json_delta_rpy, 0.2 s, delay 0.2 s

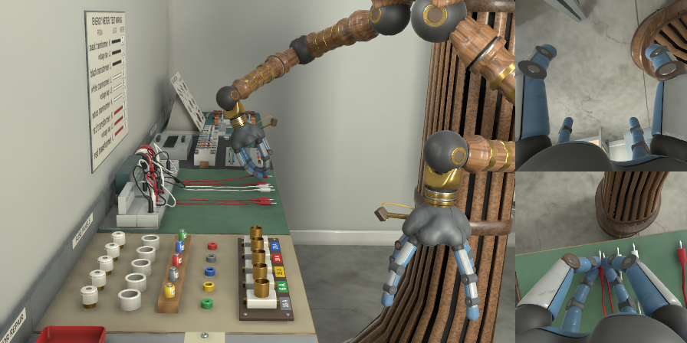R 464 -313 48, -44 7 -89, 72 61 -31, 11, tips 0 -13 177, 11 1 177, 2 18 178, -18 -2 178. L 158 597 51, 0 0 -100, 45 -89 0, 195, tips 0 110 179, 110 0 179, 0 -110 179, -110 0 179. Base. Camera 550 1700 576, -3 -97 -25, -100 3 3

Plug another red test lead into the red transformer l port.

{"right": {"position": {"x": -0.5, "y": 1.8, "z": -1.0}, "grip": 0.05}, "left": {"position": {"x": -0.3, "y": -0.4, "z": 0.3}}}
